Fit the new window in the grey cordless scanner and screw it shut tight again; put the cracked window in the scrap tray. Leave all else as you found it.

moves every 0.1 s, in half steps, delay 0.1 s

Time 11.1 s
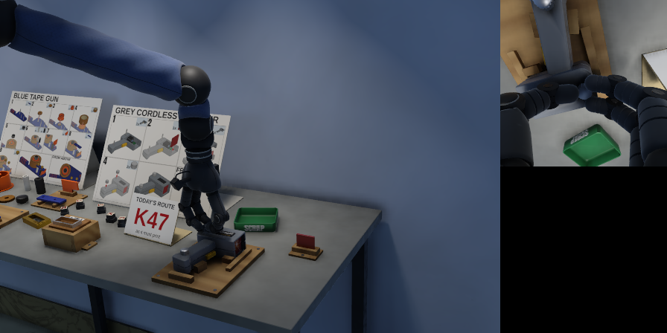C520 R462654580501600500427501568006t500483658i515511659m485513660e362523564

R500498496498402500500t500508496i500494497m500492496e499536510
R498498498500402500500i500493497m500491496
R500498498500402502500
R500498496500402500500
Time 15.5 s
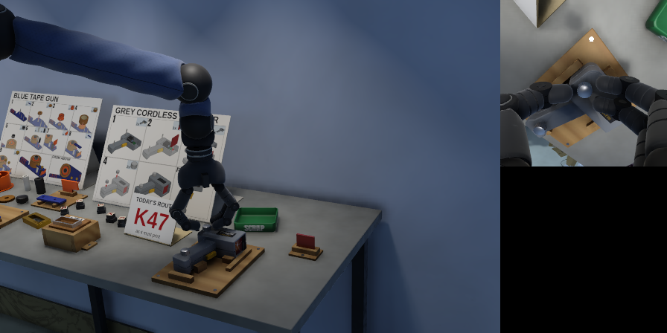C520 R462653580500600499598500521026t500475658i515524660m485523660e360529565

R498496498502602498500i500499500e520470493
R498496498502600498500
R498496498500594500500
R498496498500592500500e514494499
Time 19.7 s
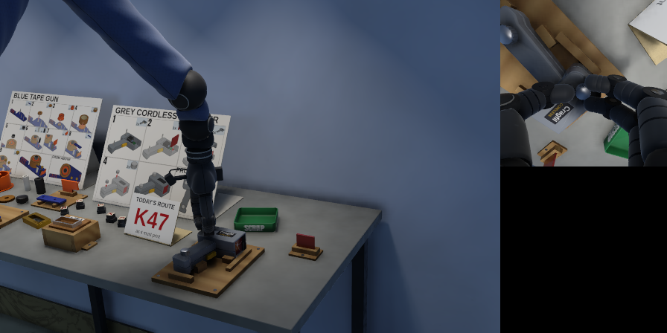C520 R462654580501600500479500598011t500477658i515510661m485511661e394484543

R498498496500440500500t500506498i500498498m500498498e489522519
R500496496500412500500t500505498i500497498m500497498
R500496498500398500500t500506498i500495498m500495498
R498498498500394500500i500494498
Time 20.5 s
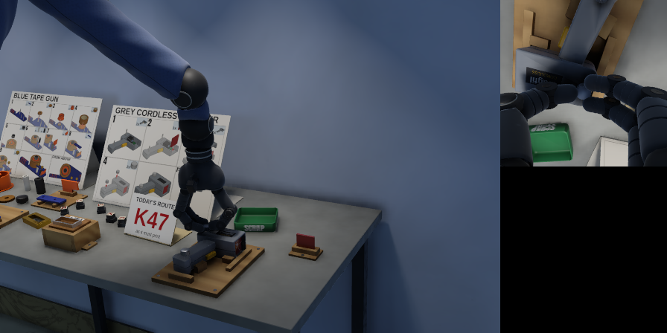C520 R462654580501600500402501518006t500481658i515510660m485510660e381494552

R500498496498396500500
R498498496500396500500e481544523
R498498496500396500500
R500498496500396500500
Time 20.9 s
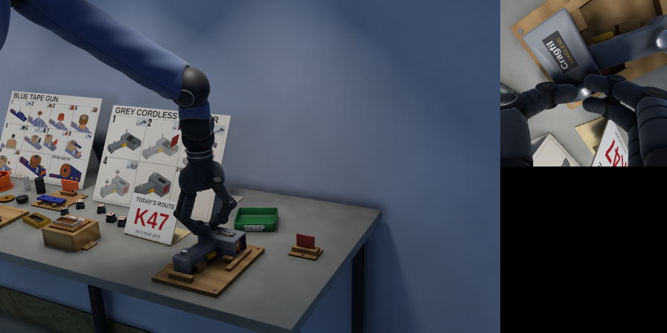C520 R462654580501600499417500444006t500481658i515510660m485510660e374503556

R500498498500396500500e485548521
R500498498500398500500
R500498498500400500500e489542517
R500498496500400500500
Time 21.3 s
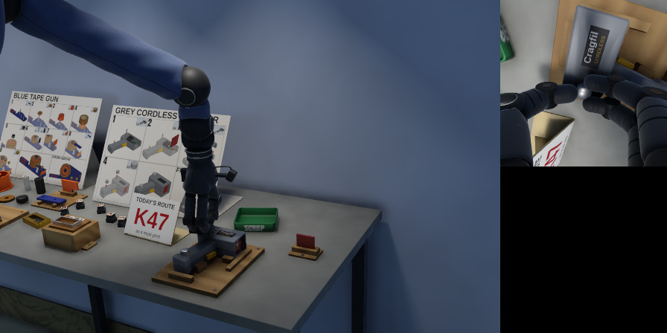C520 R462654580501600500479500402006t500481658i515510660m485510660e368511560

R498498498500400500500
R500498498498400500500e491546517
R500498498498400500500
R500498496500400500500e497540512
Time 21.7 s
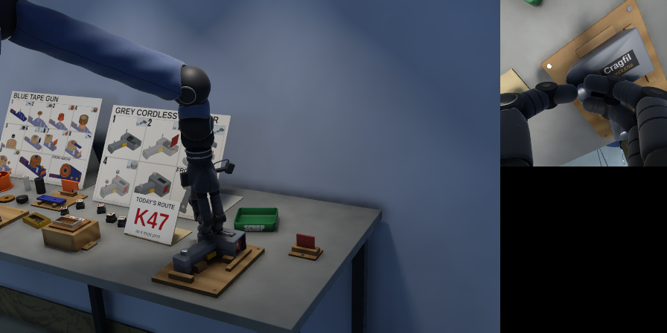C520 R462654580501600499550499413006t500481658i515510660m485509660e364519563

R498498496500400502500
R498498496500400502500
R500498496500400500500e497542512
R500498496500400500500
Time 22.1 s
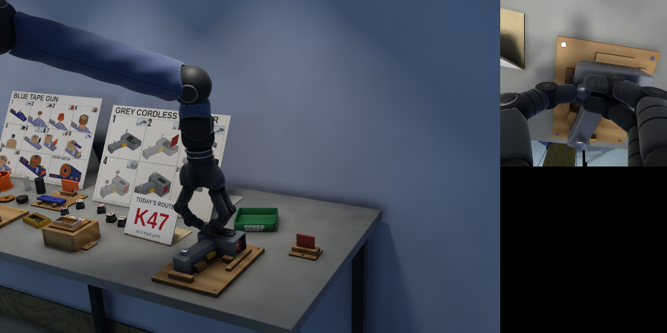C520 R462654580501600500595499469006t500481658i515510660m485509660e361527565

R500498496500400500500e503538510
R500498496500400500500
R500498496500402500500e501534508
R500498496498400500500
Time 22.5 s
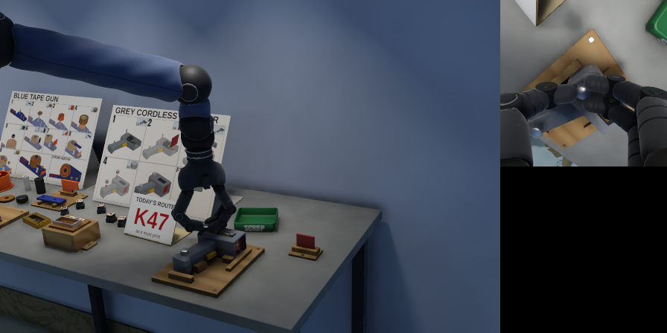C520 R462654580501600500591499541006t500481658i515510660m485509660e358534567

R500498496498412500500
R500498496500450500500
R500498496500482500500
hold
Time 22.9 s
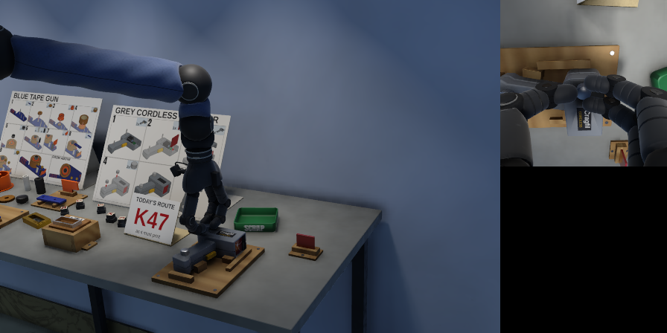C520 R462654580501600500553499585006t500481658i515510660m485510660e357539568

hold
Rt500503499i500496498m500498499e514486499
R498496498500504500500t500501500i500499500m500499500e518476497
R498494498500510500500t500499500i500501500m500501500e516470495
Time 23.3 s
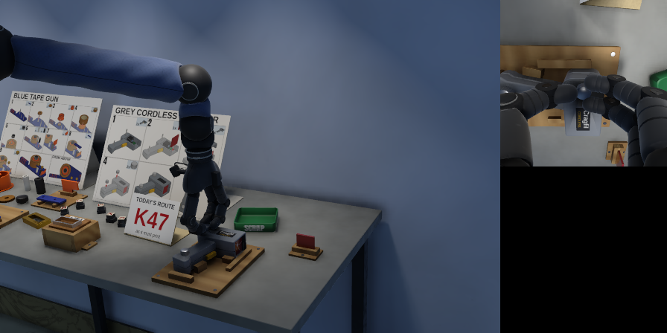C520 R462654580501600500552500586006t500481658i515510660m485510660e357538567

R498494498500522500500t500497500i500503500m500503500e514470495
R498492498500552500500t500496500i500504500m500504500
R498494498502584500500t500495500i500507499m500507499e518472495
R498494498502598500500t500494500i500512500m500512500
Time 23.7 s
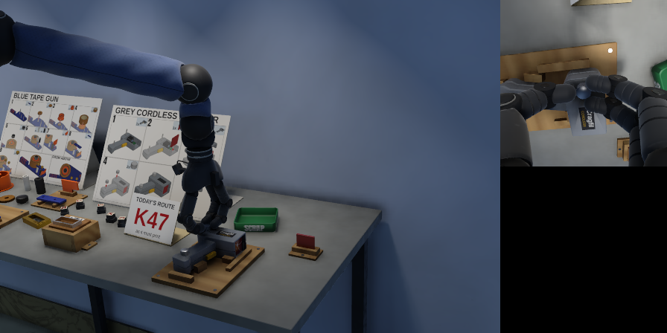C520 R462653580500600500567500574011t500478658i515512661m485512660e359531566

R498494498500602500500t500498500i500509500m500509500e520466493
R498496498500602498500
R500496498500602498500e517466491
R498496496502598500500t500501500e518476493
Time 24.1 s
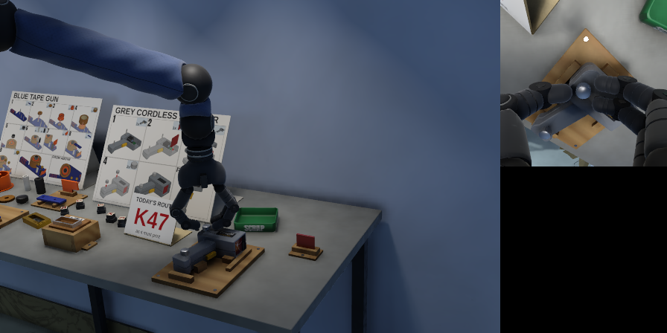C520 R462653580500600500600500510026t500474658i515522660m485523660e362524564

R498494498502594500500e514490497
R498496498500592500500
R498496500500594500500
R498496498500598498500
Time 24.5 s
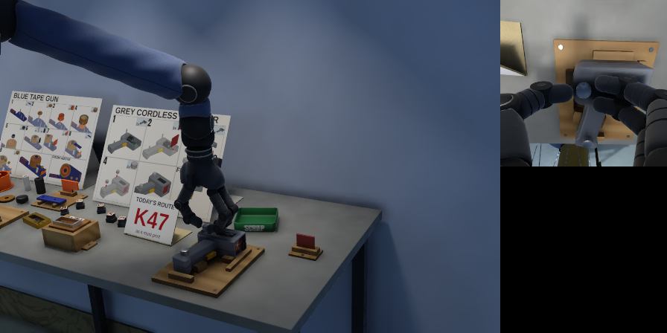C520 R462653580500600500582500443025t500475658i515523660m485523660e364519563

R500496496500600498500e523468490
R498496498502600500500
R498496498502600500500
R498498498500602498500e527468486
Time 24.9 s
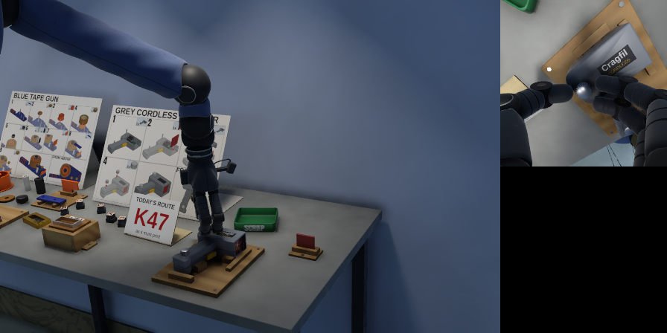C520 R462653580500600500523500403025t500475658i515523660m485523660e368511560

R498496498500602498500
R498494498502600500500
R498496498502600500500
R498496496500600500500
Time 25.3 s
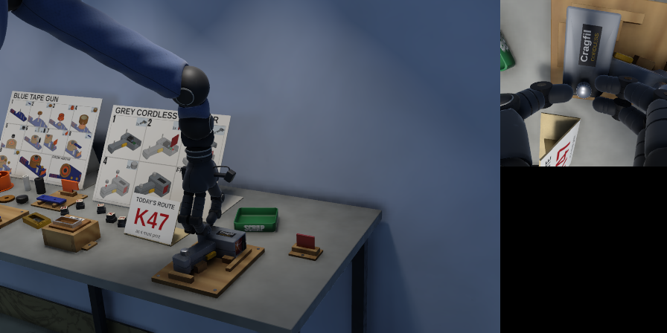C520 R462653580501600500451500413025t500475658i515523660m485523660e373503556

R498496498500600500500e537470484
R500496498500604498500
R498496498500606498500
R498496496502604500500e545470479
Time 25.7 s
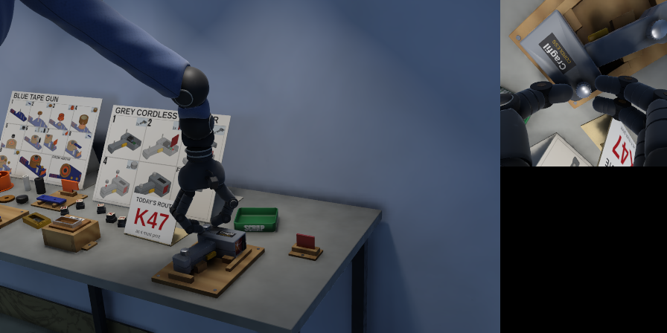C520 R462653580501600500405501470025t500475658i515523660m485523660e380495552

R498496498502606500500
R500496498500606500500
R498496500500606500500e549474479
R496496498502606500500
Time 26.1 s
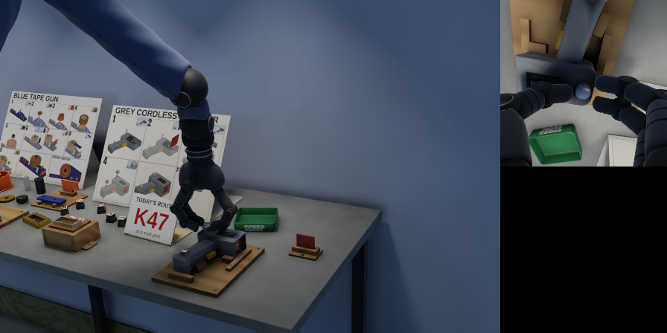C520 R462653580501600500411501546025t500475658i515523660m485523660e388488547

R498498496502606498500
R500498498500592498500
R498500500500566500500
R498500498500538500500e532500492
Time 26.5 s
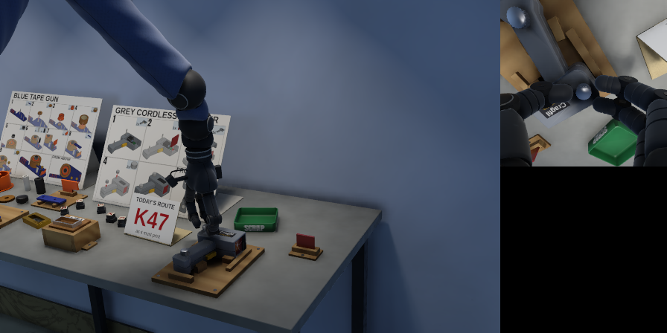C520 R462653580501600500466501594025t500475658i515523660m485523660e396482542

hold
hold
hold
hold
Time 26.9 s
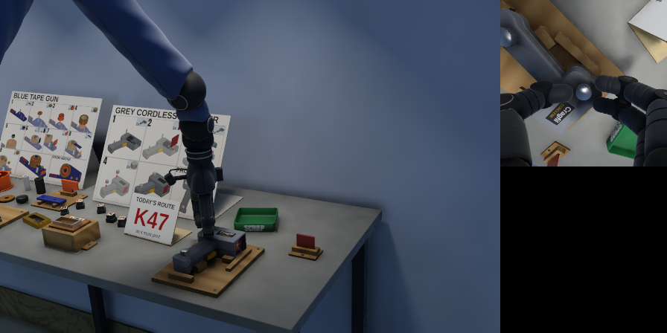C520 R462654580501600499483501598025t500475658i515523660m485523660e400481540

hold
Rt500504500i500495500m500496500
Rt500505500m500495500
R498496498502498500500i500495500m500495500
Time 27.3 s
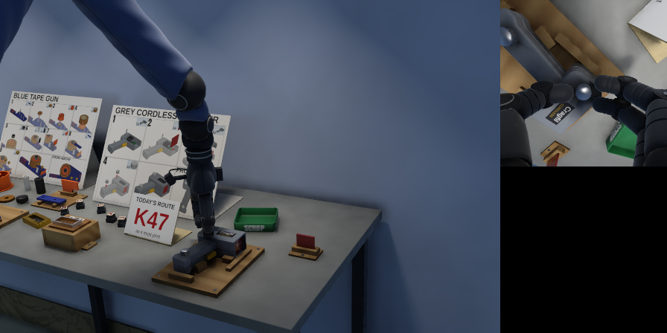C520 R462654580501600499482501598022t500477658i515521660m485522660e399481540

Rt500504500i500494500m500495500
Rt500498500i500495500m500495500
Ri500495500m500495500
R500498498500498500500i500494500m500495500
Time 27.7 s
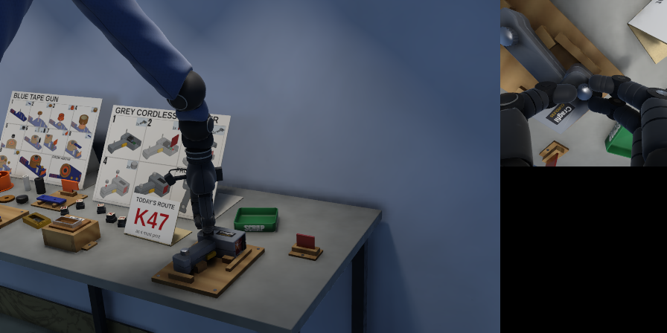C520 R462654580501600500481500598013t500479659i515515660m485515660e399481540

Ri500494500m500495500
Ri500494500m500495500
R498496498500496500500i500501499m500495500
R498496496500486500500t500503499i500499498m500499499
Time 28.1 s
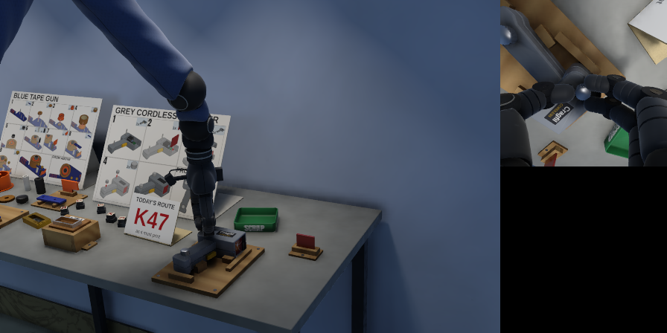C520 R462654580501600500480500598010t500477659i515509661m485511661e400481540

R498496496500470500500t500505499i500498498m500499498
R498496496500440500500t500507498i500495498m500497497
R498496498500410500500t500506498i500495498
R498498498500396500500t500506498i500494498m500495498
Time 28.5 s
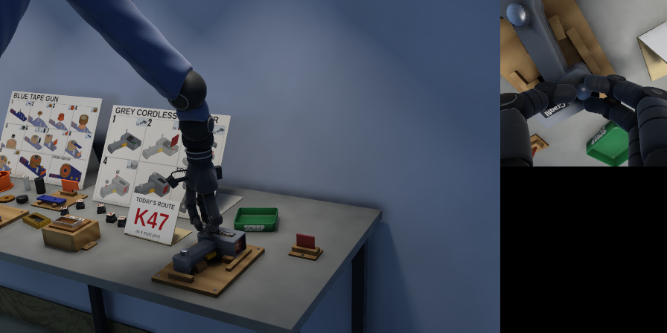C520 R462654580501600500450500586007t500481658i515510660m485510660e396483542

R500498498500392500500
R500496498498394500500e474540530
R500498498498396500500
R500498498500398502500
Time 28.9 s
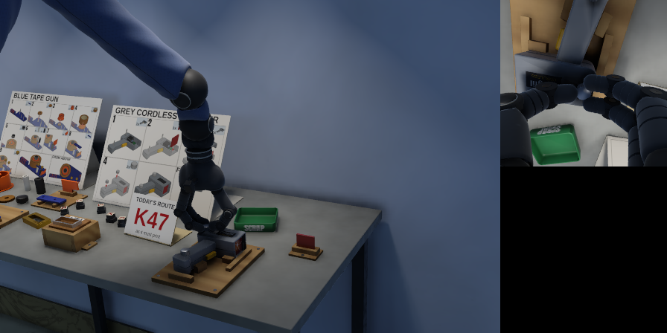C520 R462654580501600500403501526006t500481658i515509660m485510660e387489548

R498498496500398500500
R498498496500398500500
R498498496498396500500e476544526
R500498496498396500500
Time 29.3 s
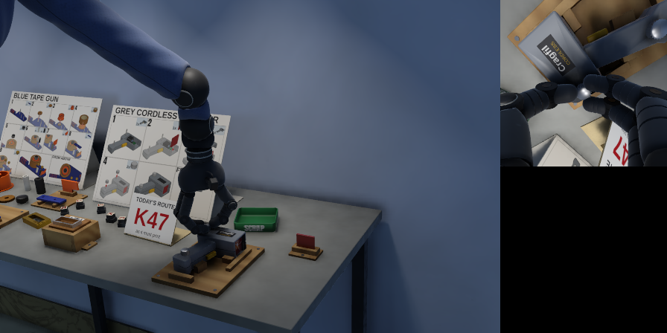C520 R462654580500600500412500453006t500481658i515509660m485510660e378497553

R500498496500398500500
R498498498500398500500e479546521
R500498498500398500500
R500498498500398500500
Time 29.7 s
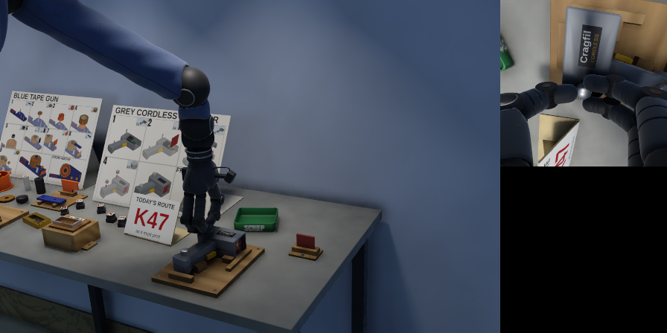C520 R462654580501600499468499405006t500481658i515509660m485510660e372505558

R500498498500398500500e483544519
R498498498500396500500
R500498498500398500500
R498498498500398500500e487546517
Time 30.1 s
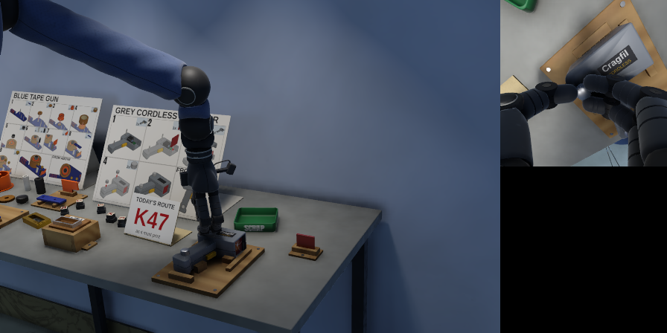C520 R462654580501600499542499409006t500481658i515509660m485510660e367513561

R500498498500398500500
R500498496500398500500e493544514
R500498496500398500500
R500498496500400500500e497540512
